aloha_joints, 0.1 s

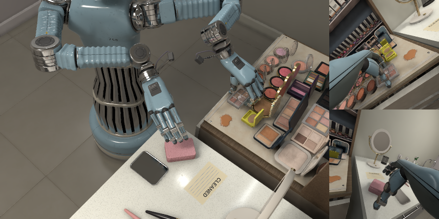R joints 118 14 -75 91 -141 69 -76, 529 332 60, 10 39 -92, 91 33 24, 108, tips 16 23 126, 25 155 127, 7 155 127, -11 156 122, -28 156 103. L joints -46 78 75 129 58 -89 69, 363 544 18, -1 -1 -100, -57 -82 2, 53, tips 16 -53 128, 25 -122 127, 7 -123 127, -11 -127 122, -28 -130 106. Torso joints 247. Camera 1083 351 934, -57 -6 -82, -11 99 0
[-0.803, 1.365, 1.302, 2.248, 1.012, -1.552, 1.211, 0.49, 0.016, -0.053, 0.128, 0.025, -0.122, 0.127, 0.007, -0.123, 0.127, -0.011, -0.127, 0.122, -0.028, -0.130, 0.106, 2.058, 0.239, -1.313, 1.592, -2.462, 1.201, -1.323, 1.00, 0.016, 0.023, 0.126, 0.025, 0.155, 0.127, 0.007, 0.155, 0.127, -0.011, 0.156, 0.122, -0.028, 0.156, 0.103, 0.247]

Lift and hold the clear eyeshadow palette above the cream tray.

[-0.803, 1.365, 1.302, 2.247, 1.012, -1.551, 1.211, 0.32, 0.017, -0.061, 0.128, 0.026, -0.116, 0.127, 0.008, -0.119, 0.127, -0.011, -0.127, 0.122, -0.028, -0.130, 0.106, 2.058, 0.239, -1.313, 1.592, -2.462, 1.201, -1.323, 1.00, 0.016, 0.023, 0.126, 0.025, 0.155, 0.127, 0.007, 0.155, 0.127, -0.011, 0.156, 0.122, -0.028, 0.156, 0.103, 0.247]
